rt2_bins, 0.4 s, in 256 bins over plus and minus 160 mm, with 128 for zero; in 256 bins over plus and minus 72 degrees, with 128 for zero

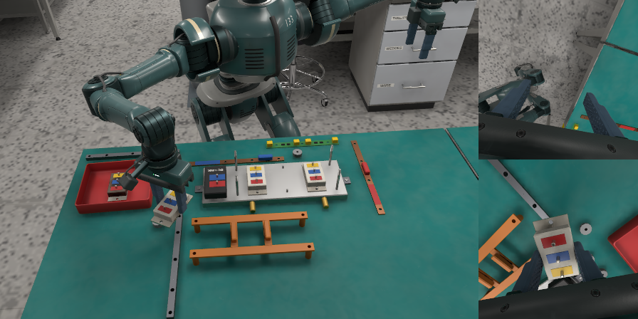R 467 -476 113, 1 0 -100, -82 -58 -1, 46. L 362 339 207, 0 -3 -100, 92 -38 1, 80. Base. Camera 1084 -616 780, -66 34 -67, 49 87 -4

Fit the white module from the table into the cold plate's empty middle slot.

0 126 203 136 128 128 146 172 128 128 128 128 128 128 69 128 128 128
